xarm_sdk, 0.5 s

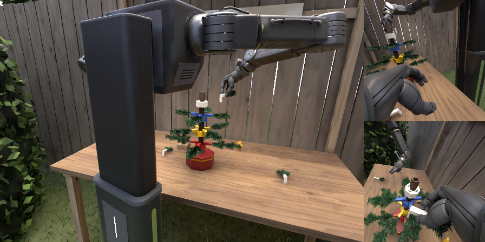R 422 -84 393, -30 12 -95, 40 91 -1, 7, tips 12 28 104, 19 47 106, 5 49 105, -8 35 47, -18 35 42. L 230 331 189, -51 -32 -80, -25 94 -22, 45, tips 12 -10 104, 19 -68 105, 5 -68 105, -8 -34 55, -18 -33 50. Base. Camera -456 -450 541, 79 55 -29, 57 -82 0
right.set_servo_cartesian([421.7, -83.7, 393.0, -179.2, -19.0, 155.9])
right.set_gripper_position(75)
right.move_thumb(12.3, 28.1, 104.4)
right.move_index(19.3, 47.0, 105.8)
right.move_middle(5.4, 48.7, 104.7)
right.move_ring(-8.0, 35.1, 46.8)
right.move_little(-18.2, 35.3, 42.3)
left.set_servo_cartesian([230.1, 331.1, 189.3, -164.4, -34.3, -174.3])
left.set_gripper_position(474)
left.move_thumb(12.0, -10.4, 104.0)
left.move_index(19.5, -67.9, 105.2)
left.move_middle(5.3, -68.0, 105.4)
left.move_ring(-8.1, -33.7, 55.3)
left.move_little(-17.5, -33.3, 49.8)
base.move(0.0, 0.0, 0.0)

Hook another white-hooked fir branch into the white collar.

right.set_servo_cartesian([462.7, -12.2, 406.3, -180.0, -17.1, 150.0])
right.set_gripper_position(0)
right.move_thumb(14.3, 43.1, 99.3)
right.move_index(18.2, 37.5, 102.1)
right.move_middle(4.3, 42.3, 101.2)
right.move_ring(-8.1, 35.2, 46.6)
right.move_little(-17.9, 35.3, 42.2)
left.set_servo_cartesian([136.4, 387.0, 94.9, -176.4, -32.4, -167.4])
left.set_gripper_position(475)
left.move_thumb(12.1, -10.4, 104.0)
left.move_index(19.5, -68.0, 105.2)
left.move_ring(-8.2, -33.6, 55.3)
left.move_little(-17.3, -33.3, 49.8)
base.move(0.0, 0.1, 0.0)
